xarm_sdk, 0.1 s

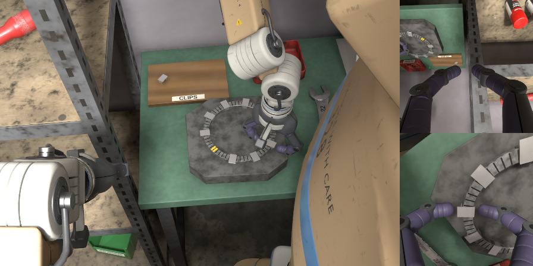R 169 -273 36, 2 -1 -100, 95 -31 2, 29, tips 0 -24 130, 0 22 130. L 420 -32 290, 15 -54 -83, 97 26 0, 14, tips 0 15 146, 0 -15 147. Base. Camera 168 264 896, 15 -53 -83, -98 -19 -6
right.set_servo_cartesian([169.0, -272.9, 36.1, 178.8, 0.0, 72.0])
right.set_gripper_position(199)
right.move_thumb(0.0, -23.9, 130.2)
right.move_index(0.0, 22.2, 130.3)
left.set_servo_cartesian([420.1, -32.1, 289.5, 179.9, 33.9, 105.0])
left.set_gripper_position(95)
left.move_thumb(0.0, 15.5, 146.4)
left.move_index(0.0, -15.2, 146.7)
base.move(0.0, 0.0, 0.0)

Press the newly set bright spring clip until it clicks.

right.set_servo_cartesian([169.3, -273.0, 36.3, 178.9, 0.0, 72.0])
right.set_gripper_position(210)
right.move_thumb(0.0, -24.4, 130.3)
right.move_index(0.0, 23.1, 130.2)
left.set_gripper_position(96)
left.move_thumb(0.0, 15.4, 146.4)
left.move_index(0.0, -15.4, 147.0)
